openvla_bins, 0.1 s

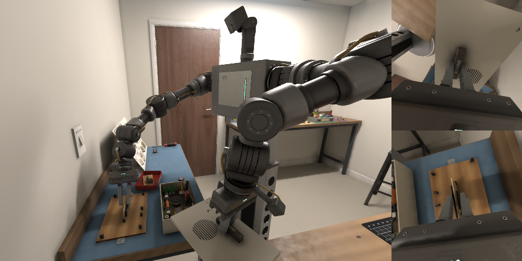R -284 285 696, 14 94 -32, -97 7 -22, 18. L 79 238 440, -12 90 42, -81 16 -57, 15. Base. Camera 518, 0 -96 -27

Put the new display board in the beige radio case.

128 128 128 126 128 128 0 128 128 128 128 128 128 0 128 128 128
